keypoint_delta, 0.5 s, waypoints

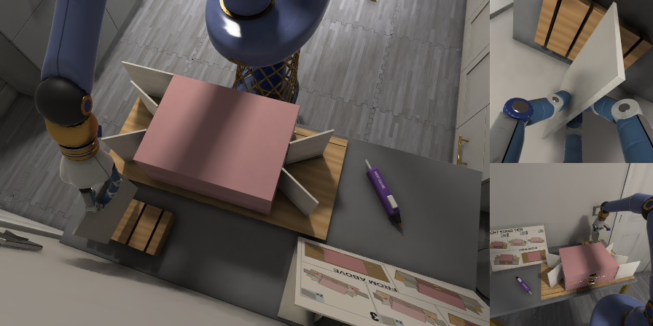R -327 616 162, -17 91 -37, 92 0 -40, 1, tips 0 -8 146, 6 6 143, -5 6 144. Base. Camera 807, -4 93 36, 100 4 0

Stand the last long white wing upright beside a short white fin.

R661412465460500547468501511t500523485i483484485m516481484 B500500500
